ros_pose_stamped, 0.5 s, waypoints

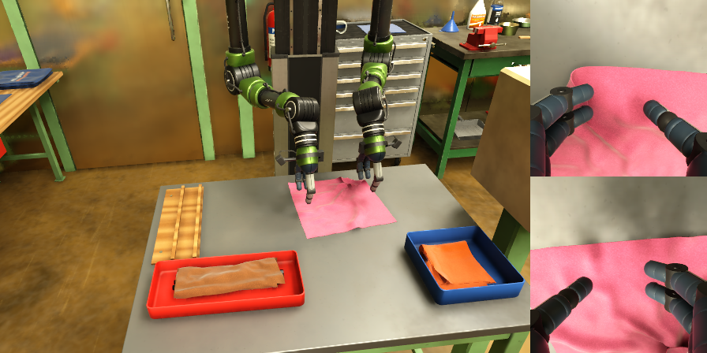R 441 -22 905, -2 -1 -100, -98 -19 2, 49, tips 0 -34 145, 12 32 146, -12 33 146. L 387 169 905, -2 -1 -100, 98 21 -2, 47, tips 0 33 146, 12 -32 147, -12 -32 147. Base. Camera 1372 -87 1560, -84 -5 -54, -3 100 -4
right_pose: {position: {x: 0.4411, y: -0.0217, z: 0.9052}, orientation: {x: 0.770, y: -0.638, z: -0.004, w: 0.008}}
right_gripper: {position: 0.0493}
right_thumb: {thumb_x: 0.0000, thumb_y: -0.0338, thumb_z: 0.1453}
right_index: {index_x: 0.0115, index_y: 0.0323, index_z: 0.1465}
right_middle: {middle_x: -0.0115, middle_y: 0.0329, middle_z: 0.1464}
left_pose: {position: {x: 0.3873, y: 0.1694, z: 0.9055}, orientation: {x: -0.628, y: -0.778, z: 0.008, w: 0.004}}
left_gripper: {position: 0.0474}
left_thumb: {thumb_x: 0.0000, thumb_y: 0.0327, thumb_z: 0.1458}
left_index: {index_x: 0.0115, index_y: -0.0317, index_z: 0.1467}
left_middle: {middle_x: -0.0115, middle_y: -0.0318, middle_z: 0.1471}
base: {forward: 0.0000, left: 0.0000, turn_left: 0.000}

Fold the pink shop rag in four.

right_pose: {position: {x: 0.4465, y: -0.0175, z: 0.8666}, orientation: {x: 0.770, y: -0.638, z: -0.004, w: 0.006}}
right_gripper: {position: 0.0495}
right_thumb: {thumb_x: 0.0000, thumb_y: -0.0340, thumb_z: 0.1454}
right_index: {index_x: 0.0115, index_y: 0.0319, index_z: 0.1464}
right_middle: {middle_x: -0.0115, middle_y: 0.0323, middle_z: 0.1464}
left_pose: {position: {x: 0.3894, y: 0.1719, z: 0.8658}, orientation: {x: -0.625, y: -0.780, z: 0.008, w: 0.004}}
left_gripper: {position: 0.0462}
left_thumb: {thumb_x: 0.0000, thumb_y: 0.0314, thumb_z: 0.1458}
left_index: {index_x: 0.0115, index_y: -0.0316, index_z: 0.1467}
left_middle: {middle_x: -0.0115, middle_y: -0.0311, middle_z: 0.1471}
base: {forward: 0.0002, left: -0.0001, turn_left: 0.000}
